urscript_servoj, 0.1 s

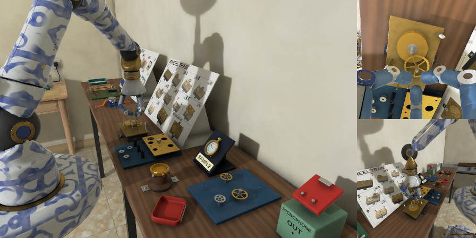R joints -31 27 10 102 -6 52 61, 416 290 945, 0 0 -100, 95 -30 0, 14, tips 0 -15 133, 13 8 133, -13 7 132. Torso joints 523. Base. Camera 189 -604 1303, 39 84 -38, 90 -43 -1
servoj([-0.5424, 0.4673, 0.1797, 1.7777, -0.1017, 0.9069, 1.0695])
rq_move(230)
set_thumb([0.000, -0.015, 0.133])
set_index([0.013, 0.008, 0.133])
set_middle([-0.013, 0.007, 0.132])
set_torso([0.523])
set_base([0.000, 0.000, 0.0000])

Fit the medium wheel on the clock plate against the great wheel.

servoj([-0.5431, 0.4654, 0.1800, 1.7732, -0.1009, 0.9153, 1.0699])
